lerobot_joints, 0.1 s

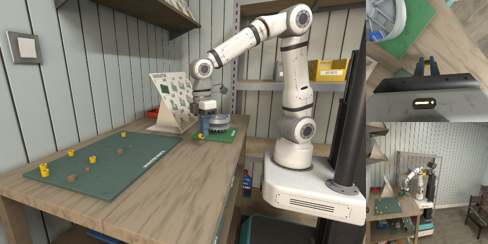R joints -35 5 115 1 63 -12, 387 235 895, -5 -2 -100, -73 68 2, 14. Torso joints 306. Base. Camera 199 888 1117, 37 -89 -26, -93 -38 -2
{"j1.pos": -35.4, "j2.pos": 5.4, "j3.pos": 114.8, "j4.pos": 0.5, "j5.pos": 62.8, "j6.pos": -12.0, "grip.pos": 12, "t1.pos": 305.6, "forward.pos": 0.0, "left.pos": 0.0, "turn_left.pos": 0.0}

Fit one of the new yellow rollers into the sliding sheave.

{"j1.pos": -31.5, "j2.pos": 6.0, "j3.pos": 107.7, "j4.pos": 0.3, "j5.pos": 78.1, "j6.pos": -10.6, "grip.pos": 11, "t1.pos": 305.6, "forward.pos": -0.1, "left.pos": 0.0, "turn_left.pos": 0.0}
